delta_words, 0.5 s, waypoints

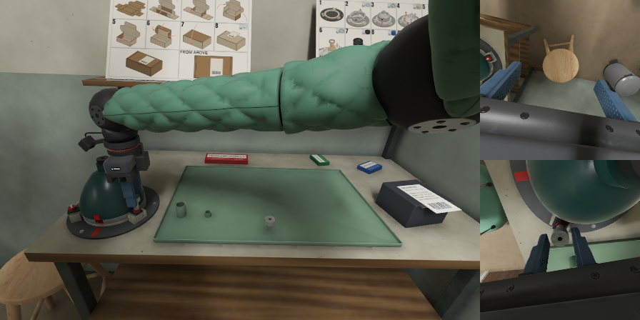R -244 325 439, 1 100 0, -11 0 99, 33. L -659 106 322, 0 100 0, -100 0 1, 110. Base. Camera 401, 1 44 90, 100 -3 0

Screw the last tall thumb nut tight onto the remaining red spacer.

R left 2 tipaway 0 close 3 L right 0 tipaway 0 B500500500
